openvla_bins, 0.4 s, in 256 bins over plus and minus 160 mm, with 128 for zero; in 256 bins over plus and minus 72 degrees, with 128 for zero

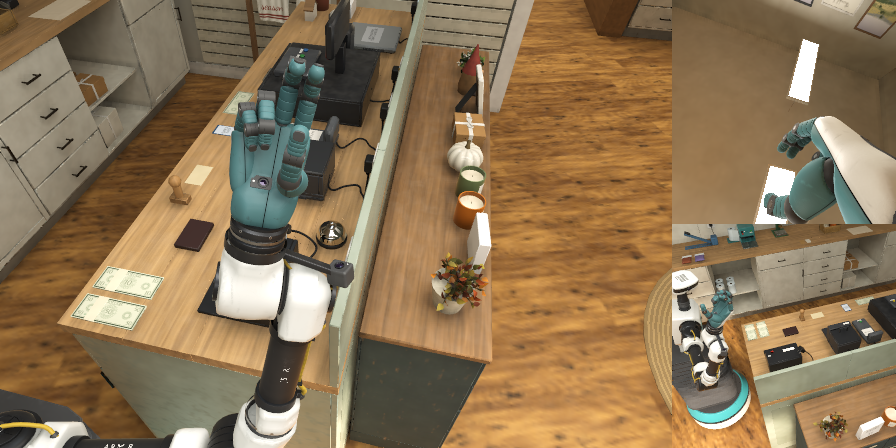R -28 -100 378, 26 -39 -88, 6 -91 42, 51, tips 15 14 124, 23 80 125, 6 80 125, -10 40 66, -22 39 59. Camera 902, 1 -69 -72

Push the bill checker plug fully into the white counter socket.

195 152 159 162 99 137 137 128 128 128 128 128 128 128 128 128 128 128 128 128 128 128
